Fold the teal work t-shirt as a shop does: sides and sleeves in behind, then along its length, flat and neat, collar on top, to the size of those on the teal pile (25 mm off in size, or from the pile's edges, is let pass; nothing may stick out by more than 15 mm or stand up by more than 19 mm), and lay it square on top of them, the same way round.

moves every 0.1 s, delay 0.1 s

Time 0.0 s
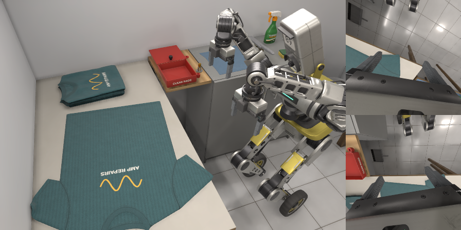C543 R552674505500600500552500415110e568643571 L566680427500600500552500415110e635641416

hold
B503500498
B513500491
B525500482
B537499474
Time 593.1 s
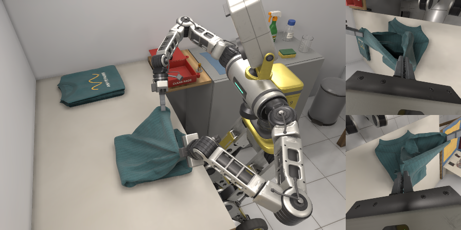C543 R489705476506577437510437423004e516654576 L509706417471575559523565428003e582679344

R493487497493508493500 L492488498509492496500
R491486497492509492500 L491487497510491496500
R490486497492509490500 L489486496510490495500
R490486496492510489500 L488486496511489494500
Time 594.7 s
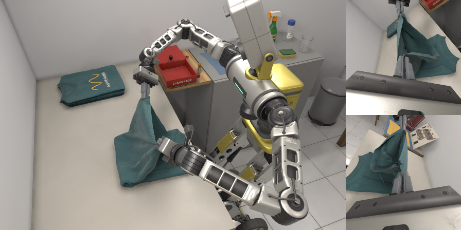C543 R469684470497541409430434473004e515658576 L487684411451542576573568510003e579679345

R485492496494510487500 L484493495513491492500
R485492496494510487500 L484492496512491492500
R486493496494510487500 L483492495512491492500
R485494496494509488500 L484493495512492492500
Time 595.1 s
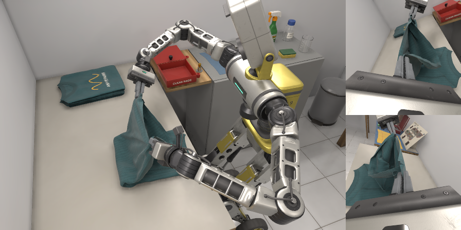C543 R463681468491533406415448489004e514658575 L480681410444533576577554533003e576680346

R485495496494509488500 L484495495511492492500
R486496497495508489500 L485495496510492493500
R487496497496507490500 L486495497509493493500
R489496497496506491500 L487497496508494494500
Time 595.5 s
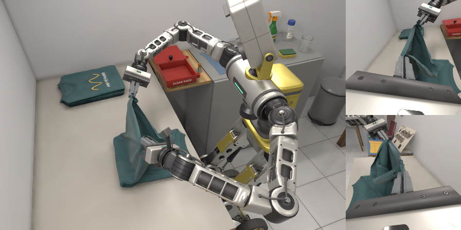C543 R456679467485527405407463504004e512658573 L473679408439528574578538550003e573680347

R490497497497506492500 L489497496507494495500
R491498498497505493500 L491498497506495495500
R493498498498504494500 L492498498505496496500
R494499498498504495500 L493499498504497497500
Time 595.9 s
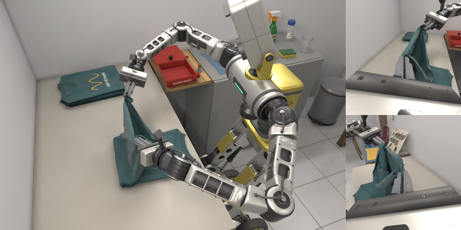C543 R452677465480525405404475513004e510658571 L468677406436526572576525559003e571680347

R495499499499503497500 L495499498503498498500
R497500500499502498500 L497499499502498499500
R498499500 L498499500502499499500
hold
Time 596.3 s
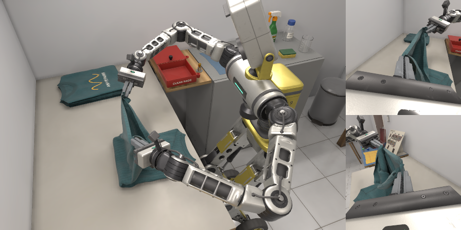C543 R450677465478524406404479517004e510658571 L466677406434524571575521563003e570680348

R499500500500500499500
R500500500
hold
hold
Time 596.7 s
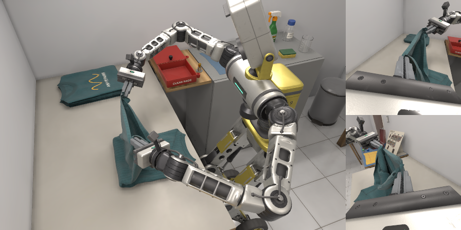C543 R450677465478524405404480517004e510657571 L466677406434524571575520563003e570680348

hold
hold
hold
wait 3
B503500500
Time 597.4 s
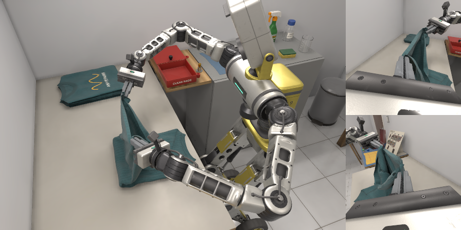C543 R450677465478524405404480517004e510657571 L466677406434524571575520563003e570680348

B513500500
B527500500
B540500500
B550500500
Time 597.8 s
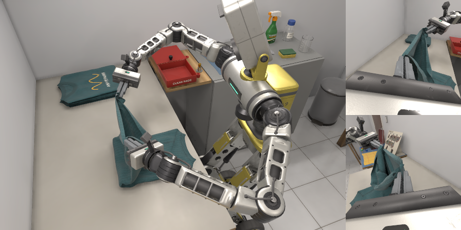C543 R440677462478524406404480517004e500657568 L456677403434524571575520563003e560680345

B555500500
B555500500
B549500500
B539500500
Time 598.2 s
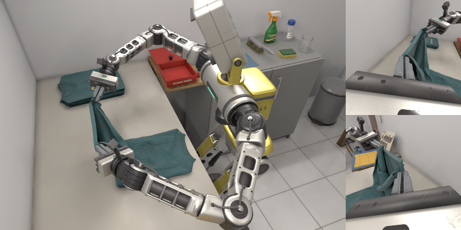C543 R417677456478524406404480517004e477657562 L432677397434524571575520563003e537680339

B525500500
hold
hold
hold
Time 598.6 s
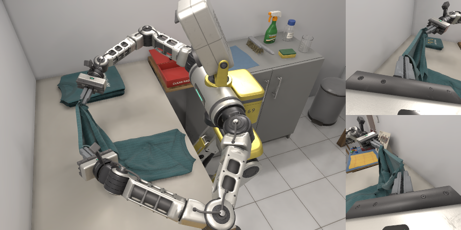C543 R411677455478524405404480517004e470658560 L426677396434524571575520563003e530680337

hold
hold
hold
hold
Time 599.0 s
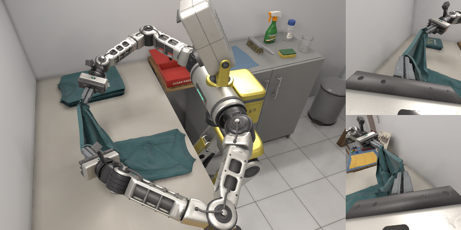C543 R411677455478524405404480517004e471658560 L427677396434524571575520563003e531680338

hold
hold
hold
hold
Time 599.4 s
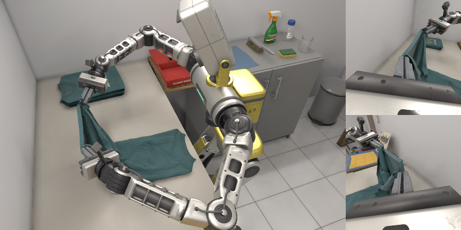C543 R411677455478524405404480517004e471658560 L427677396434524571575520563003e531680337

hold
hold
hold
hold
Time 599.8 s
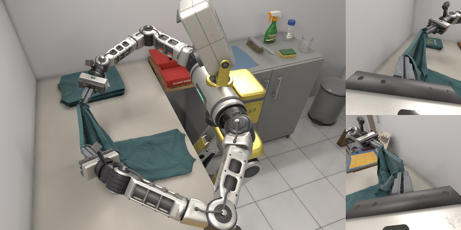C543 R411677455478524405404480517004e471658560 L427677396434524571575520563003e531680337

hold
hold
hold
hold
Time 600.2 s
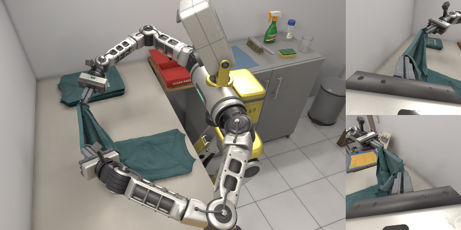C543 R411677455478524405404480517004e471657560 L427677396434524571575520563003e531680337

hold
hold
hold
hold
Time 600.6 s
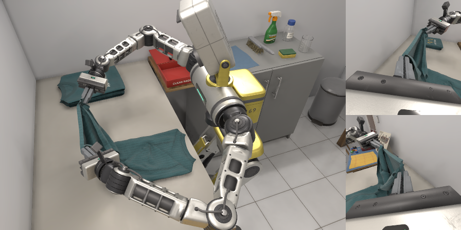C543 R411677455478524405404480517004e471657560 L427677396434524571575520563003e531680337

hold
hold
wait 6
R498500499500501499500 L498500499500499500500
R495500499500502499500 L495501499500498499500
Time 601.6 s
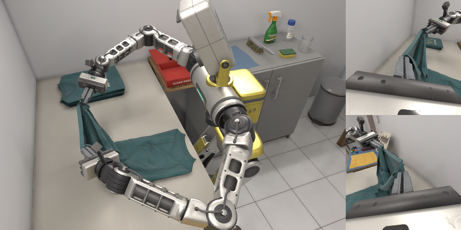C543 R411677455478524406404480517004e471657560 L427677396434524571575520563003e530680338

R490501498500504499500 L490501498500497498500
R485502496501505498500 L485502496501495498500
R480504495501507496500 L480504495501493497500
R475506494501510496500 L476506494501491496500
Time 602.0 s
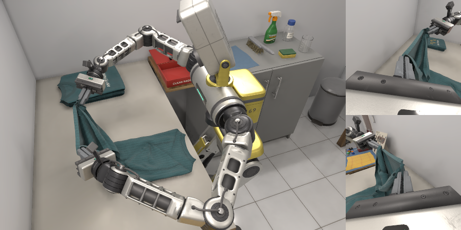C543 R406678453473526407404482523004e468656557 L421678394431526567572517568003e527679339

R471510494501512495500 L471509493501489495500
R468513493501512495500 L468514492501487495500
R466517492501513495500 L466518491501486495500
R466522492502514494500 L466521491501486495500
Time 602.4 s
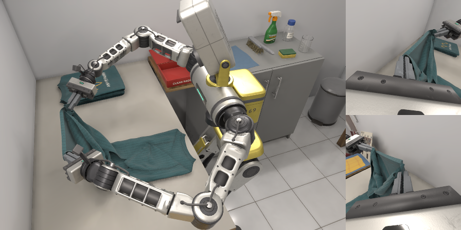C543 R392683450460530413408489539004e463654548 L408683391422530555560511579003e518677343

R467525493502514495500 L468524492502487495500
R469526494502513495500 L470527492501487495500
R472529494502513495500 L472530493501488495500
R474531494502512496500 L474530493501488495500
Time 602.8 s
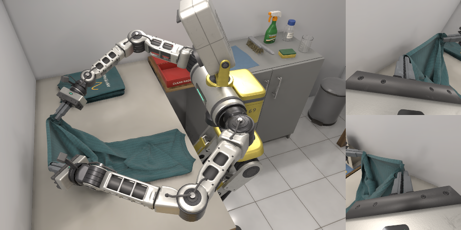C543 R378694447447536424417495556004e458655535 L394694388415536540544505590003e509676349

R476533495502511496500 L477533493500489495500
R479534496502511496500 L479533494500489496500e481501518
R481535496502511496500 L482537495500490495500e483503519
R483536497502510496500 L483536495500491496500
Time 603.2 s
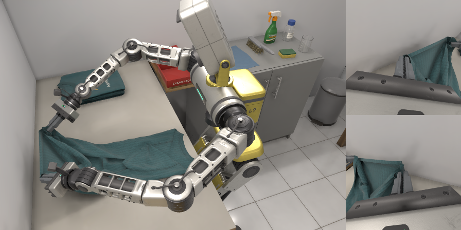C543 R368709445437542434427498568004e454660522 L384709386413541526529502596003e501677357

R486536498502508497500 L486536495500491496500
R489534498502507497500 L489534496500492496500
R492530498502507497500 L492531497500494496500
R494526499501506498500 L494527498500495497500
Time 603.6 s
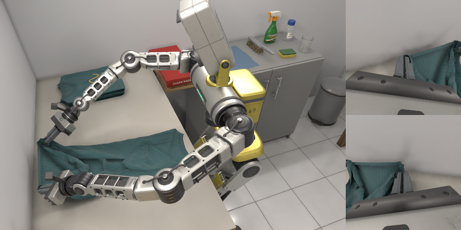C543 R362724443433547443435500576004e454669510 L378724385413547516518500598003e495683366

R496521500501504499500 L496521498500496498500
R497517500501503499500 L497516499
R498511500501502499500 L498511499500498499500
R499507500 L499507498
